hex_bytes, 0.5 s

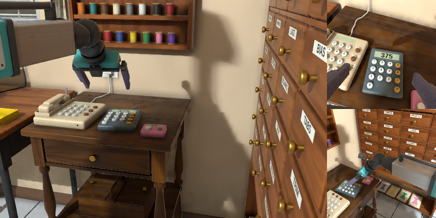R -190 279 989, 4 71 70, 100 0 -6, 128. Camera 455, 0 35 94, 100 0 0

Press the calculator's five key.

done
